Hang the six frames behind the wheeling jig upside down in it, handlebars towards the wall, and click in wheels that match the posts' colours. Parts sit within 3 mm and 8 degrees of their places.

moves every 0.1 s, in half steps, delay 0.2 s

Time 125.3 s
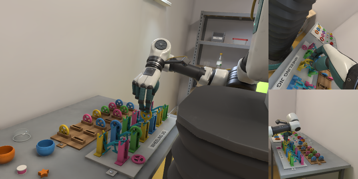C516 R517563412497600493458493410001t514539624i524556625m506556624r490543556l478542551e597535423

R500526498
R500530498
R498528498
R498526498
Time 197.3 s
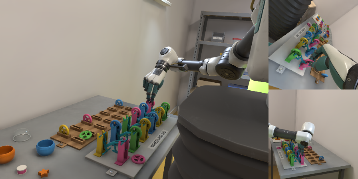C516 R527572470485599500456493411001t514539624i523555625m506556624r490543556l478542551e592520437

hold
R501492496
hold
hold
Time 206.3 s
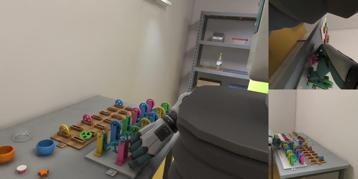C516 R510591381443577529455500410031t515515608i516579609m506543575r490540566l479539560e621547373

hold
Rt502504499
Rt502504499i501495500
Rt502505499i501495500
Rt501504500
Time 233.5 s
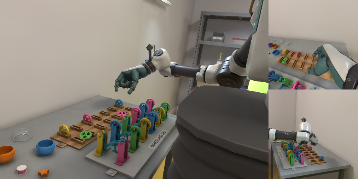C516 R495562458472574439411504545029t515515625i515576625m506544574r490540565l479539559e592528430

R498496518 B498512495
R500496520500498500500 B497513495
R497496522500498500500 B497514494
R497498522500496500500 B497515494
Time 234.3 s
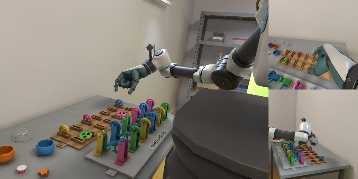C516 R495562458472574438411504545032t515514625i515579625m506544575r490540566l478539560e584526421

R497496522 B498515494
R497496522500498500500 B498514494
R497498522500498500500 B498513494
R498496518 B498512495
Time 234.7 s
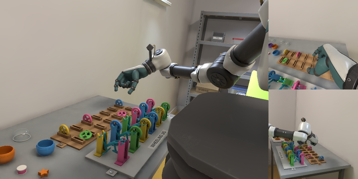C516 R495562458472574439411504545032t515514625i515579625m506544575r490540566l478539560e578524416

R499496514500498498500 B498511496
R499496512 B498509497
R500496508500498500500 B498507497
R501496504 B499504498
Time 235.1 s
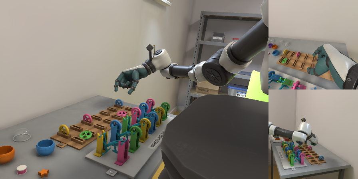C516 R495562458472574438411504546032t515514625i515579625m506544575r490540566l478539560e573522413

R502496502 B500503499
hold
hold
hold
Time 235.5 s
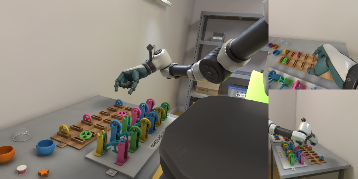C516 R495562458472574438411504545032t515514625i515579625m506544575r490540566l478539560e570520412

hold
R501494496
hold
Re502508502
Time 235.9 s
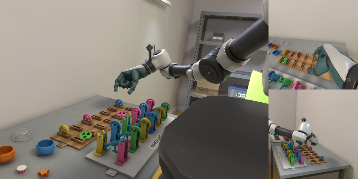C516 R494562458472574438411505545032t515514625i515579625m506544575r490540566l478539560e570520412

R501494496e505516505
Re509524506
Re511524507
Re510528508
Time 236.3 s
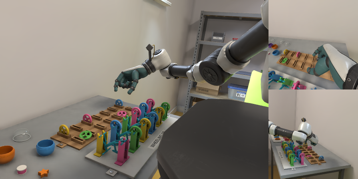C516 R494562458472574438411505545032t515514625i515579625m506544575r490540566l478539560e571521412

R501492496e510532510
Re512536511
Re511536513
Re511536513
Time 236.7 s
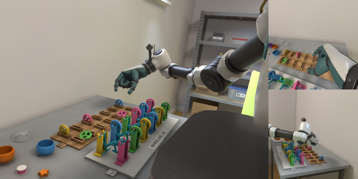C516 R494562458472574438411505545032t515514625i515579625m506544575r490540566l478539560e573527413

Re510534512
Re507534514
Re507532514
Re507532514
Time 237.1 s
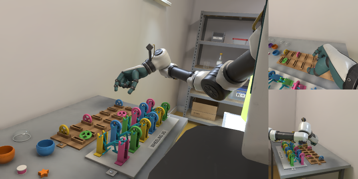C516 R494562458472574438411505546032t515514625i515579625m506544575r490540566l478539560e576534415

Re507532514
R501496496e505532513
Re503528513
Re502522511
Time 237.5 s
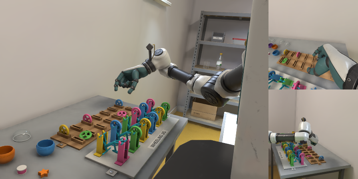C516 R494561458472574438411504546032t515514625i515579625m506544575r490540566l478539560e577541418

R501496496e500518508
Re499514506
R501500496
hold
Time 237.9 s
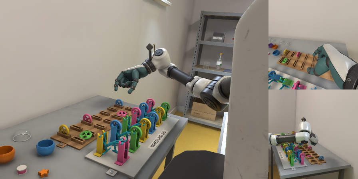C516 R494561458472574438411504546032t515514625i515579625m506544575r490540566l478539560e579546420

hold
R504526501
R505552505
R505570507
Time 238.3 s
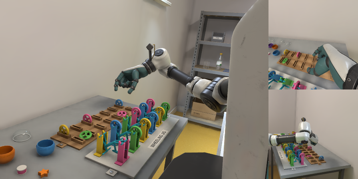C516 R494561458472574438411504545032t515514625i515579625m506544575r490540566l478539560e579547420

R505570507
R505564507
R505552505
R503530503
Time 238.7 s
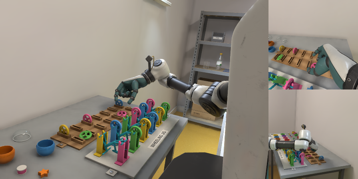C516 R495575460472573438411505545032t515514625i515579625m506544575r490540566l478539560e578550419

R502514498
hold
hold
hold
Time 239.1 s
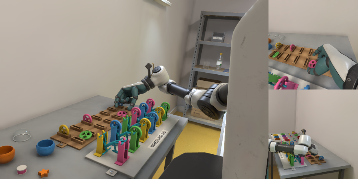C516 R496581461472574438411504545032t515514625i515579625m506544575r490540566l478539560e576552417

R500506498
R501516496500500502500
R501524496
R503522497
R503520497
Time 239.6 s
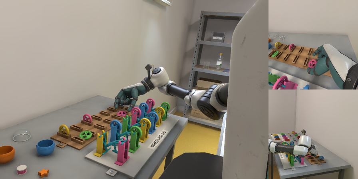C516 R496583461472573438411504545032t515514625i515579625m506544575r490540566l478539560e576553417

R503518497
R501512496
R501506496
hold
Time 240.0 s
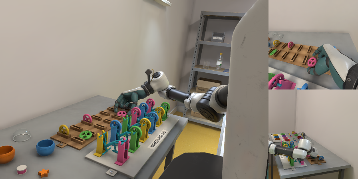C516 R496588461472573438411504545032t515514625i515579625m506544575r490540566l478539560e575555416

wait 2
Ri499500500
Rt500505500i499495500
hold
R500498498t500505500i500495500
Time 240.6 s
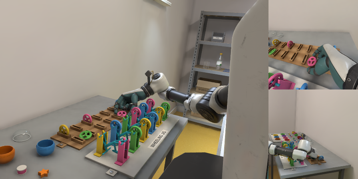C516 R496589461471573438411504545032t515514625i515579625m506544575r490540566l478539560e575555416

Rt500504500i500495500
Rt500504500i500495500
Rt500504500i500495500
Rt500501500i500498500
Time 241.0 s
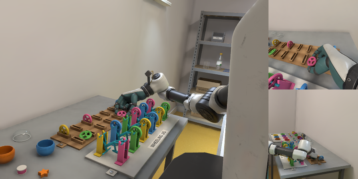C516 R496589461471573438411504545024t515520625i515575626m506544575r490540566l478539560e575555416

Rt500505499i500494499m500500498r500500499l501500499
R501498496500500500500t501510498i501489498m500500497r500500497l501500497
Rm500500497
Rt501510498i501489498m500500497r500500497l501500497
Rt500510498m500500497r500500497l501501497
Rm500500497
Rm500500497r500500497l500500498
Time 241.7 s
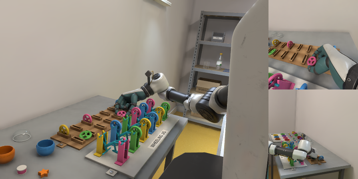C516 R496589461471573438411503546021t515522624i516574625m506544571r490540563l479539556e575555416

Rm500500497r500501497l500500498
hold
R501492496m500500497r500501497l500501498
R501484496
R498474498504500499500t501508498i501490498m500500497r500501498
R496466499513500495500t501505499i500493499m500501499r500502499l500501499
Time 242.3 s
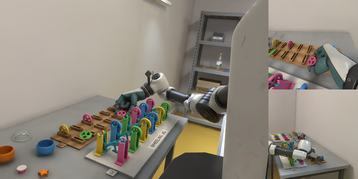C516 R496589461471573438411504546021t515522624i516574625m506544566r490541558l479540553e575555416

R493466503520500492500t501504499i500495499m500501501r500501501l500501501
R491468504523500489500m500500503r500500502l500500502
R489474504525500489500r500499503
R489476504525500489500
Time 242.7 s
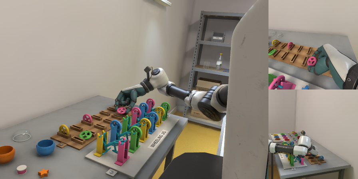C516 R495584461474578444411503546023t515521624i515573625m506544564r490542557l478541552e577553417

R489482504525500489500
R489484504525500489500
R489488504525498489500
R489488504525498487500
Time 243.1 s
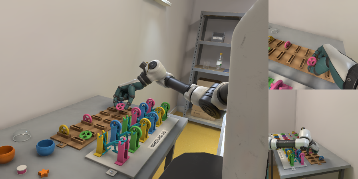C516 R493581463480588457411502546022t516521624i515573625m506544567r490541559l478541554e577551418

R489490504525500487500
R489492502525500489500
R489494502525500489500
R489494502525500489500
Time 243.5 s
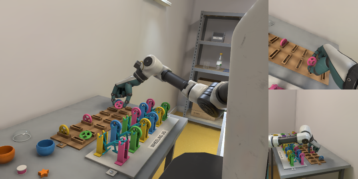C516 R491580465488595472411502546022t516521624i515573625m506544567r490541560l478541554e576551418

R489494504527500488500
R489496504525498487500t499505500m500500501l501500501
R487496503525498489500
R489498502525500489500
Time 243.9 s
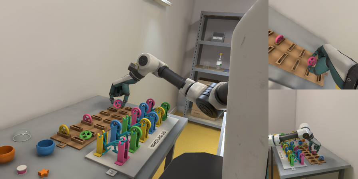C516 R489579467496599489411501546022t516521624i515573625m506544567r490541560l478541554e575552418

R489498502525500489500
R489500502525500487500
R489500504525500487500
R489500502525500489500
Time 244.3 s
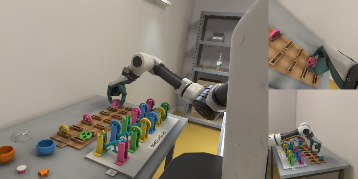C516 R487580469504600506411501546023t515521625i515573625m506544567r490541560l479541554e572554417

R489500504525498489500
R489502502525498489500
R489502502523500489500
R491500502521500490500
